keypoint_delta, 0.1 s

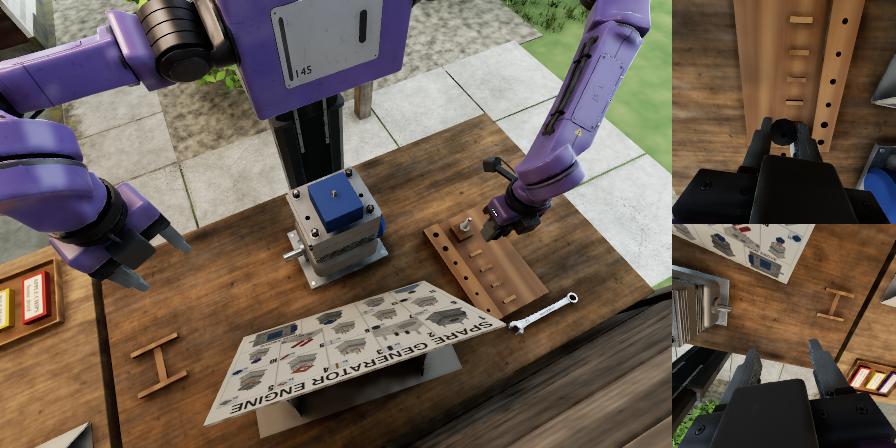R -259 413 160, 0 100 0, -65 0 -76, 60. L 313 636 303, 0 100 -1, -96 0 -30, 30. Base. Camera 1539, -3 89 46, 100 4 0

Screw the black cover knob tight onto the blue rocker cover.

R500500500 L452446500509500495490500509 B500500500
